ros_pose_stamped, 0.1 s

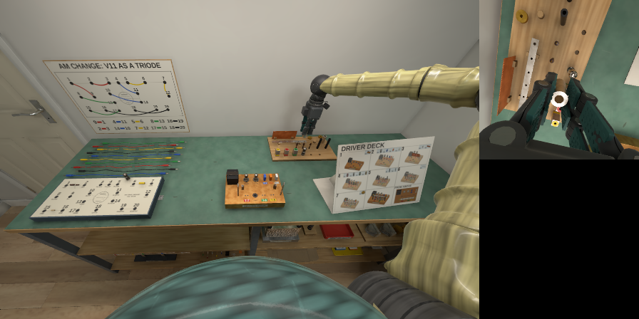R 784 -503 167, 0 -1 -100, -99 17 -1, 19. Base. Camera 130 -16 680, 69 -13 -71, -19 -98 0
pose: {position: {x: 0.7841, y: -0.5029, z: 0.1666}, orientation: {x: 0.645, y: -0.764, z: 0.006, w: 0.003}}
gripper: {position: 0.0186}
base: {forward: 0.0000, left: 0.0000, turn_left: 0.000}

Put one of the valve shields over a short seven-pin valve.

pose: {position: {x: 0.7621, y: -0.4555, z: 0.1790}, orientation: {x: 0.645, y: -0.764, z: 0.002, w: 0.004}}
gripper: {position: 0.0003}
base: {forward: 0.0001, left: 0.0000, turn_left: 0.000}
